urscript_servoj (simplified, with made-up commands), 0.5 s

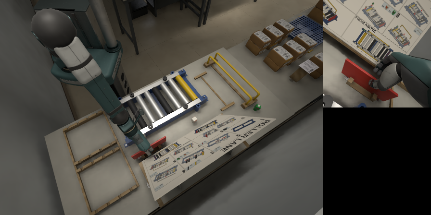R joints -48 43 120 -26 14, 396 410 103, -4 17 -98, 79 60 7, 25, tips 15 27 124, 21 67 125, 4 67 125. Torso joints 742. Base. Camera 562 518 902, -43 -7 -90, -11 99 -3
servoj([-0.8417, 0.7551, 2.1011, -0.4456, 0.2387])
rq_move(188)
set_thumb([0.015, 0.027, 0.124])
set_index([0.021, 0.067, 0.125])
set_middle([0.004, 0.067, 0.125])
set_torso([0.742])
set_base([0.000, 0.000, 0.0000])

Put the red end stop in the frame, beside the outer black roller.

servoj([-0.8431, 0.8028, 2.0814, -0.4742, 0.2402])
rq_move(193)
set_thumb([0.015, 0.029, 0.124])
set_index([0.021, 0.065, 0.125])
set_middle([0.004, 0.065, 0.125])
set_base([0.000, 0.000, 0.0002])
